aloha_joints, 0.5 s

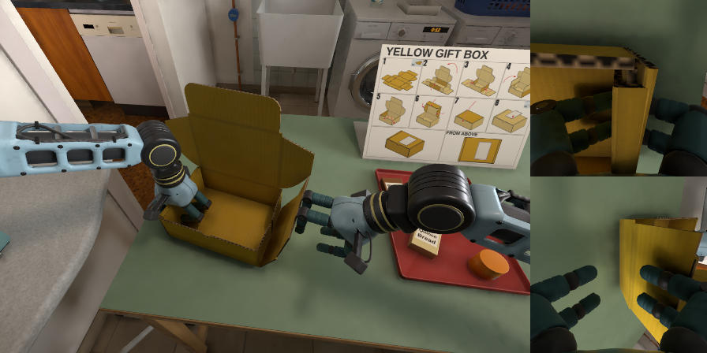R joints 59 67 -66 138 82 -54 -6, 373 -70 83, 20 63 -75, 22 72 66, 42, tips 19 -29 113, 19 29 113, -19 29 113, -19 -29 113. L joints 108 47 -123 106 96 -67 -51, 458 206 -5, 0 0 -100, 27 96 0, 4, tips 19 11 106, 19 -9 106, -19 -10 106, -19 10 106. Torso joints 593. Base. Head 2 47. Camera 131 2 493, 68 3 -73, 4 -100 0
[1.881, 0.816, -2.153, 1.853, 1.683, -1.177, -0.893, 0.03, 0.019, 0.011, 0.106, 0.019, -0.009, 0.106, -0.019, -0.010, 0.106, -0.019, 0.010, 0.106, 1.037, 1.172, -1.151, 2.411, 1.440, -0.948, -0.096, 0.38, 0.019, -0.029, 0.113, 0.019, 0.029, 0.113, -0.019, 0.029, 0.113, -0.019, -0.029, 0.113, 0.593, 0.000, 0.000, 0.000, 0.038, 0.821]

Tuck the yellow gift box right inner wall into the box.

[1.875, 0.814, -2.156, 1.848, 1.681, -1.171, -0.896, 0.00, 0.019, 0.006, 0.103, 0.019, 0.001, 0.096, -0.019, 0.001, 0.097, -0.019, -0.002, 0.094, 1.085, 0.880, -1.235, 2.278, 1.254, -0.992, 0.068, 0.39, 0.019, -0.030, 0.114, 0.019, 0.031, 0.114, -0.019, 0.031, 0.114, -0.019, -0.030, 0.114, 0.593, 0.000, 0.000, 0.000, 0.038, 0.821]
